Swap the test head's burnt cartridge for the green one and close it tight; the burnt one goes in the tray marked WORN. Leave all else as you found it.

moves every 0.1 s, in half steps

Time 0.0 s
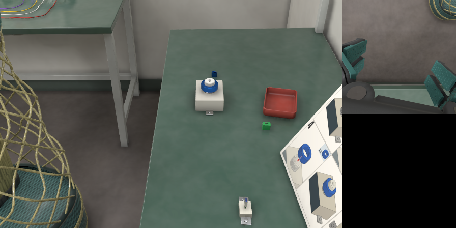C536 R396636378500600500538500593112e352468401

hold
R500500502 B501500503
B503500512
B506500525
R504500502 B509500537
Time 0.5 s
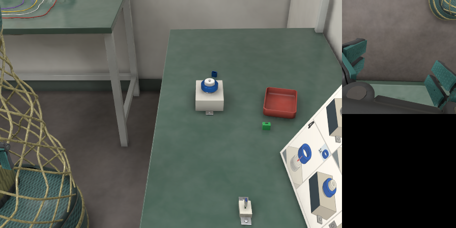C536 R403636380501600501534499594112e359468402

R506500504 B511500547
B514501556
R502498502 B516501565
B517501571
B518501575
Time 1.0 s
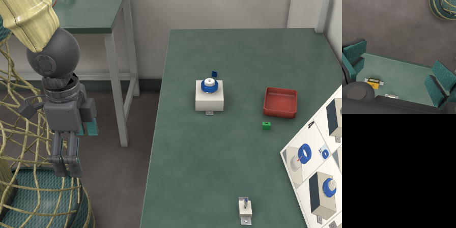C536 R450636405500600501510499600112e397468413

R499498504 B519501576
R499498504 B519501576
B519501574
B518501570
B516501564
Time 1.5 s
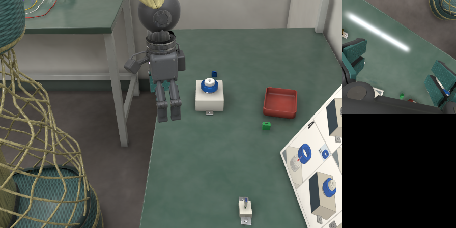C536 R493636446500600501482499598112e440468439

B514501556
R496498500 B512501546
R497498498 B509500534
R497498498 B506500523
B502500511
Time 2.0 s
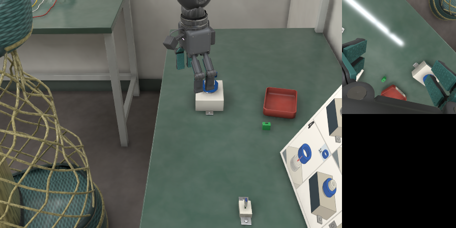C536 R509636469500600500469500595112e460468459

R496498495
hold
hold
hold
R507504522500520500468
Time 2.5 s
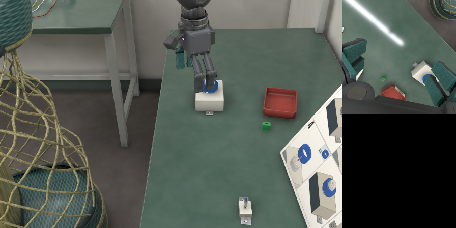C536 R509636469500600501471499596112e460468459

R512508544500542500500
R517514564500562500500
R524518579500578500500
R526520587498586499500
R528520588498588499500
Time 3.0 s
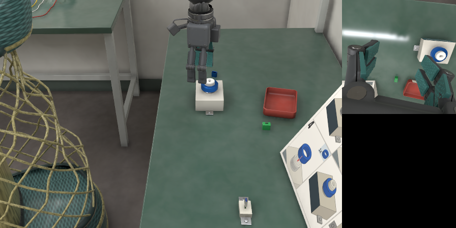C536 R515641488500600500537500593080e469470483

R527520590500590500500
R527520590501590498500
R526518587501586498500
R523518580500578500500
R520516571502568501500
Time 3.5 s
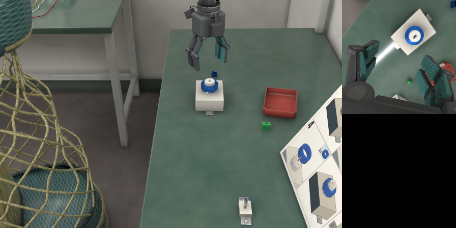C536 R522646512499600499593501537080e474477515

R518512560501558498500
R514510543501544498500
R511506531501532498500
R503504517500518500500
hold
